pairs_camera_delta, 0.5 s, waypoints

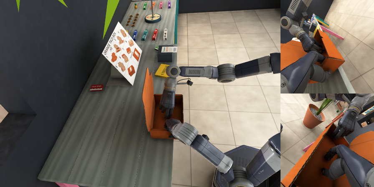R 153 107 1081, -10 69 71, -12 70 -70, 30, tips 15 24 124, 24 69 125, 6 70 125, -10 40 66, -22 39 60. L 151 207 957, -26 63 73, -12 73 -68, 4, tips 17 -39 123, 24 -58 124, 6 -58 124, -10 -44 56, -22 -41 51. Base. Camera 874, -12 -70 -70

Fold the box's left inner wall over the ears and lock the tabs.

R: position x=+4 y=+8 z=+13 rotation rx=+1.6 ry=+0.4 rz=-0.8 grip=+2 thumb thumb_x=+1 thumb_y=+0 thumb_z=+0 index index_x=+2 index_y=+4 index_z=+2 middle middle_x=+0 middle_y=+0 middle_z=+0 little little_x=+0 little_y=+0 little_z=+0 | L: position x=+4 y=+17 z=+19 rotation rx=-4.4 ry=+0.4 rz=+0.2 grip=-4 thumb thumb_x=+0 thumb_y=-12 thumb_z=-4 index index_x=-1 index_y=+4 index_z=-1 middle middle_x=+0 middle_y=+3 middle_z=-2 ring ring_x=+0 ring_y=+1 ring_z=+1 little little_x=+0 little_y=+0 little_z=+0 | base forward=+0 left=+0 turn_left=+0.0
